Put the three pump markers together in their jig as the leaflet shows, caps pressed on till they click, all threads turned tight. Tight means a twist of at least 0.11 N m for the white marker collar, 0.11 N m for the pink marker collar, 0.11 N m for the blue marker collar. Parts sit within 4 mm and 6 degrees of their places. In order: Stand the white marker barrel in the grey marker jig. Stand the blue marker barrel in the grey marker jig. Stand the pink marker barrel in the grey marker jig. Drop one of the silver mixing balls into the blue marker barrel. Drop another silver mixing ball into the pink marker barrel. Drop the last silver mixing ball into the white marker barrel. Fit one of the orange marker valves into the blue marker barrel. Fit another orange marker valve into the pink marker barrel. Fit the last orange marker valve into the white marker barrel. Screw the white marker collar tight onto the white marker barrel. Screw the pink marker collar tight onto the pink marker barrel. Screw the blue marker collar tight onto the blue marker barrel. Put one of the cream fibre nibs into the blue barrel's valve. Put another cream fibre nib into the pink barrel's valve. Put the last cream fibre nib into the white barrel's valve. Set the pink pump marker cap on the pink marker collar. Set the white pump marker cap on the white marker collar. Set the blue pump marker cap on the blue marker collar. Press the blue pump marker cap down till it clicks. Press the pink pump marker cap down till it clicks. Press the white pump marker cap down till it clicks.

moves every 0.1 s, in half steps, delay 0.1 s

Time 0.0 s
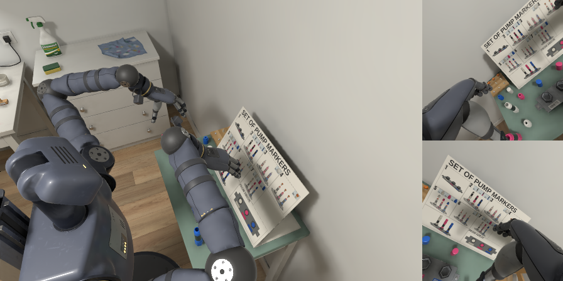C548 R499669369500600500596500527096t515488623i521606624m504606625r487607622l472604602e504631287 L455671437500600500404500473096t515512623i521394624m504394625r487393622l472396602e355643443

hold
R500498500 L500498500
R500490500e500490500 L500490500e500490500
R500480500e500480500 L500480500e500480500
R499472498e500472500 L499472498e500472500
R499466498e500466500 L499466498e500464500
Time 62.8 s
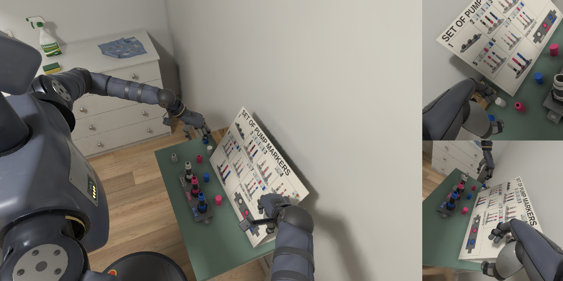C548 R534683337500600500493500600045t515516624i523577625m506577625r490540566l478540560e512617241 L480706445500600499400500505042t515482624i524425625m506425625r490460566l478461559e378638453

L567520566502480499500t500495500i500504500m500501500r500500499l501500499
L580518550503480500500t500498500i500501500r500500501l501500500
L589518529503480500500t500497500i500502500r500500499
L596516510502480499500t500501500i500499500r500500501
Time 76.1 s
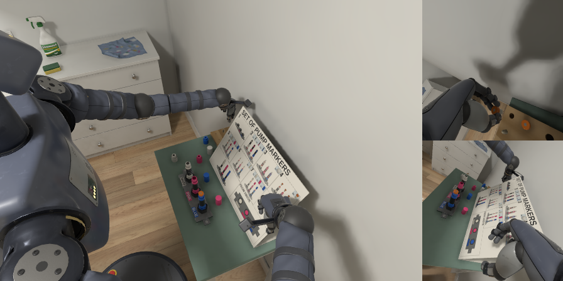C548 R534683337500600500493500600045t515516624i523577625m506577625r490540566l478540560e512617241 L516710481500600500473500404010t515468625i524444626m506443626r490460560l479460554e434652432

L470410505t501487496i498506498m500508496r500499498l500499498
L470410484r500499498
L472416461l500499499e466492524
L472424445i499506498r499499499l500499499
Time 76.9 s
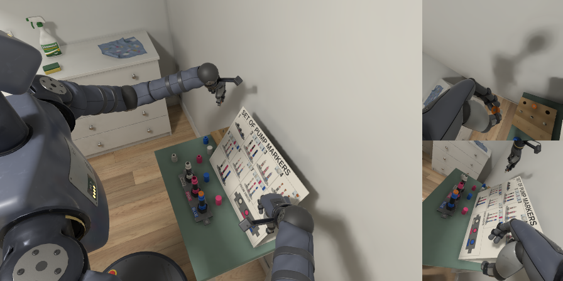C548 R534683337500600500493500600045t515516624i523577625m506577625r490540566l478540560e512617241 L504675466500600500474501403009t516468625i524444626m507443626r490458557l478459551e420650441

L470474410498498501500
L469486408
L470494413e496504498
L475502419e494458536
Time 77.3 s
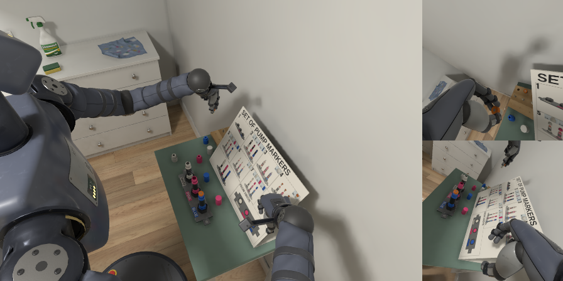C548 R534683337500600500493500600045t515516624i523577625m506577625r490540566l478540560e512617241 L497670446500600500475500403009t516468625i524444626m507443626r490458556l478459551e418654439

L475508419e498420559
L470518415e510412552
L466524411498502501500e519430531
L467528410498506501500e525454513
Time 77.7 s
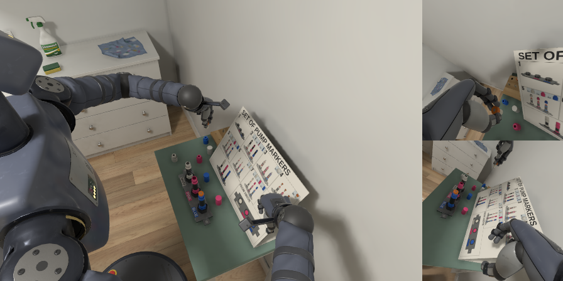C548 R534683337500600500493500600045t515516624i523577625m506577625r490540566l478540560e512617241 L490672428500600501475501403009t516468625i524444626m507443626r490458556l478459551e418641448

L470532410497512500500e527480498
L473538410497516500500e529498488
L475544413498520501500e535502483
L481550416498520501500e546496479
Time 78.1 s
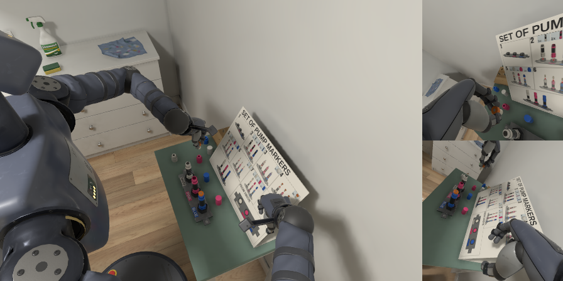C548 R534683337500600500493500600045t515516624i523577625m506577625r490540566l478540560e512617241 L483680409500600501465501406009t516468625i524444626m507443626r490458556l478459551e424635449

L483552425498516501500e550492478
L485550436e549492477
L488544455498504501500t500487496i499505498m499508496r500499500e536498477
L493534474e518508484
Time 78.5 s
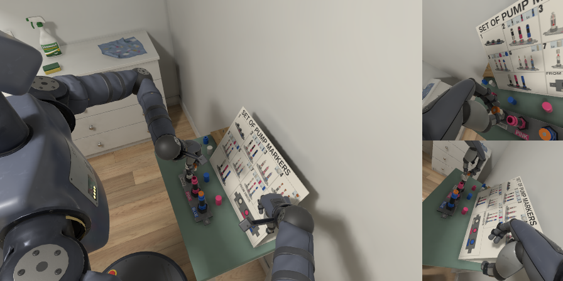C548 R534683337500600500493500600045t515516624i523577625m506577625r490540566l478540560e512617241 L479691393500600500456500410009t516468625i524444626m507443626r490458556l478459551e434634444

L497522487e506512492
L497510497e502506496
hold
L500500500
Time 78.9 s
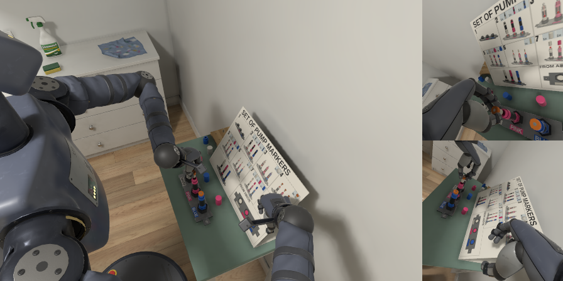C548 R534683337500600500493500600045t515516624i523577625m506577625r490540566l478540560e512617241 L478695391499600500456500410009t516468625i524444626m507443625r490457556l478459551e437636441

hold
L500502500
L501508502498500504500
L503512503498500507500
L501512502
L500514500
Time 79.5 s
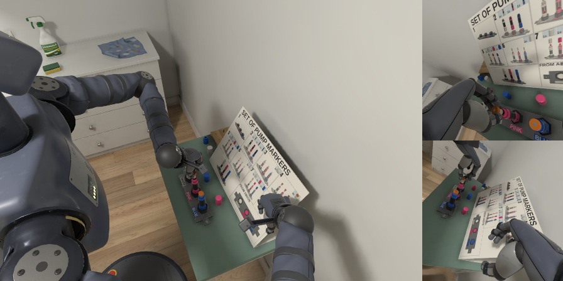C548 R534683337500600500493500600045t515516624i523577625m506577625r490540566l478540560e512617241 L479697391497600499456498410009t516468625i524444626m507443625r490457556l478459551e437636441

L497518500
L497518500
L500518500
L502514499
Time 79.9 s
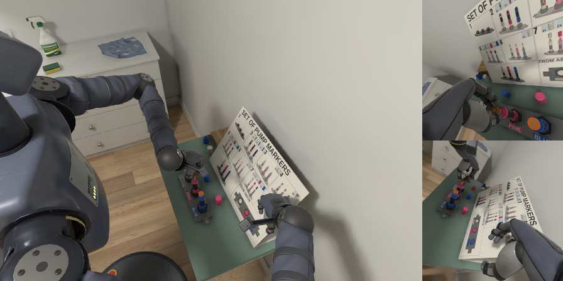C548 R534683337500600500493500600045t515516624i523577625m506577625r490540566l478540560e512617241 L478700391496600499456497410009t516468625i524444626m507443625r490457556l478459551e436638441

L500508500
L500504500i499504499m499509496
hold
hold
